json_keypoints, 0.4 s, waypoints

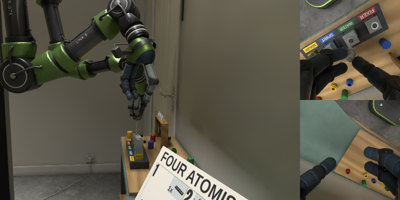R 421 -340 1138, 0 0 -100, -57 82 0, 38, tips 0 -28 145, 12 27 147, -12 27 147. L 461 17 1002, -2 -1 -100, 59 81 -2, 5, tips 0 11 145, 12 -12 146, -12 -10 146. Base. Camera 330 -1088 1251, 16 97 -16, 99 -15 3
{"right": {"points": [421.2, -340.6, 1258.2, 437.5, -364.2, 1138.0, 404.1, -316.4, 1138.3], "thumb": [0.0, -28.1, 145.2], "index": [11.5, 27.2, 146.6], "middle": [-11.5, 27.3, 146.7]}, "left": {"points": [463.2, 17.9, 1121.5, 468.5, 27.4, 1001.4, 453.5, 6.8, 1001.8], "thumb": [0.0, 11.4, 145.2], "index": [11.5, -12.2, 146.4], "middle": [-11.5, -10.2, 146.3]}, "base": [0.0, 0.0, 0.000]}

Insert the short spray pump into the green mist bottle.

{"right": {"points": [421.0, -340.5, 1258.3, 437.4, -364.1, 1138.2, 403.9, -316.2, 1138.4], "thumb": [0.0, -27.9, 145.2], "index": [11.5, 27.0, 146.7], "middle": [-11.5, 27.4, 146.7]}, "left": {"points": [463.2, 18.0, 1098.4, 467.7, 26.6, 978.3, 454.2, 7.9, 978.6], "thumb": [0.0, 10.4, 144.6], "index": [11.5, -10.0, 145.5], "middle": [-11.5, -10.1, 146.4]}, "base": [-0.1, -0.1, 0.000]}
